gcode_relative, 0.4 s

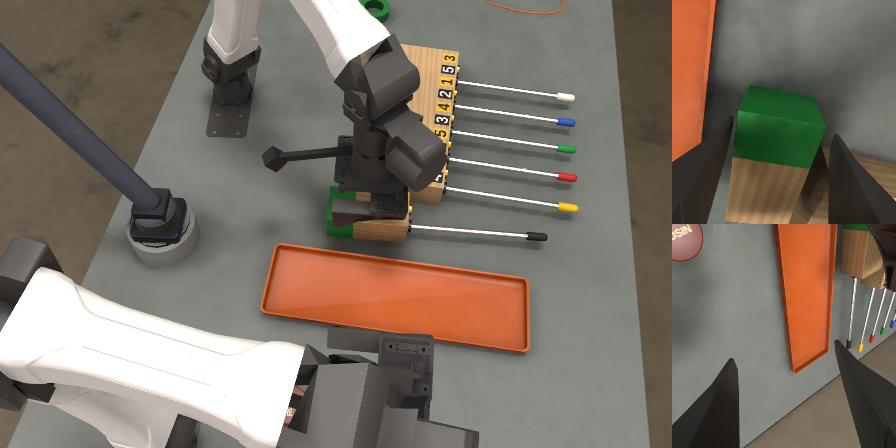R 280 -245 162, 24 56 -79, -1 82 57, 75. L 259 48 53, 0 1 -100, 3 100 1, 75. Camera 270 -436 781, -2 52 -85, 100 4 1

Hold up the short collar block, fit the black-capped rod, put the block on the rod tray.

T2 G91 G1 X2.3 Y-3.0 Z-31.4 A-0.7 B-0.5 C0.0 S75.0
